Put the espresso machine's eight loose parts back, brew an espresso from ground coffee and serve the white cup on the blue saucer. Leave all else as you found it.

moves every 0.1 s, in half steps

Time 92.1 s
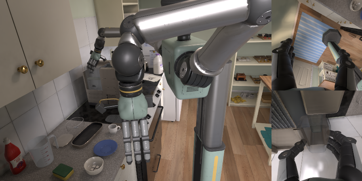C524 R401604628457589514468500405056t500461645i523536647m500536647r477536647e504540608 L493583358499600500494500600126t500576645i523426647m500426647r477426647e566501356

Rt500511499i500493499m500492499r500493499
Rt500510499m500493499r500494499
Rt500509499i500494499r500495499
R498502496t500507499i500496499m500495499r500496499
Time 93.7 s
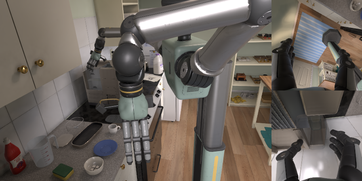C524 R401604628457589514468500405077t500451645i523546647m500545647r477545647e504540609 L493583358499600500494500600126t500576645i523426647m500426647r477426647e566501356

hold
R500496497
R507476495
R514456491
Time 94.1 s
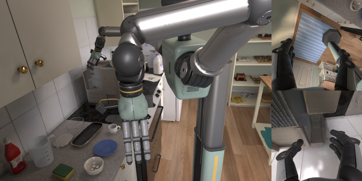C524 R402602628457589515468500405076t500452645i523546647m500545647r477545647e505539609 L493583358499600500494500600126t500576645i523426647m500426647r477426647e566501356

R519446487
R519448487
R512468492
hold
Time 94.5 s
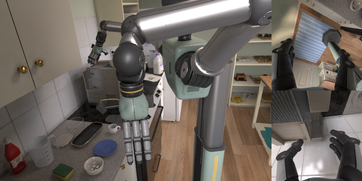C524 R406592626456589515468500405076t500452645i523546647m500545647r477545647e508536610 L493583357499600500494500600126t500576645i523426647m500426647r477426647e566501356

hold
hold
hold
hold
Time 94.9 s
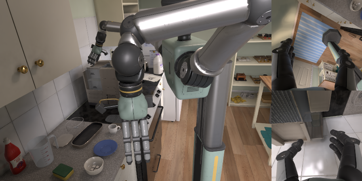C524 R406592627457589515468500405076t500452645i523546647m500545647r477545647e507536610 L493583358499600500494500600126t500576645i523426647m500426647r477426647e566501356

R512510450505488494500t500497500i500504500m500504500r500504500
R524518404508476488500t500494500i500508500m500508500r500508500e515498508
R528520383509470487500t500490500i500510500m500511500r500510500
R528520383510470485500t500489500i500511500m500511500r500511500
